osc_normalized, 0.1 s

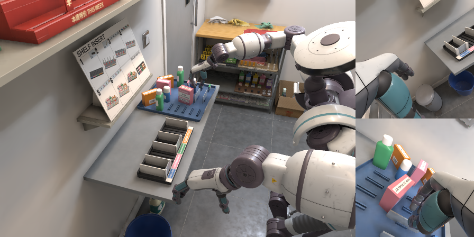R 710 -428 105, 0 1 -100, 100 -2 0, 12, tips 21 42 153, 30 74 155, 6 75 154. L 439 505 262, 0 0 -100, -100 0 0, 119, tips 22 14 152, 30 -130 154, 6 -130 154. Base. Camera 342 1014 972, 26 -75 -61, -95 -33 0

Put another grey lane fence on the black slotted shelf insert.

[0.001, -0.002, -0.004, 0.002, 0.003, 0.000, 0.80, 0.000, 0.000, 0.000, 0.000, 0.000, 0.000, 0.000, 0.000, 0.000, 0.000, 0.000, 0.000, 0.000, 0.000, 0.000, -1.00, 0.000, 0.000, 0.000, 0.000, 0.000, 0.000, 0.000, 0.000, 0.000, 0.000, 0.000, 0.000]
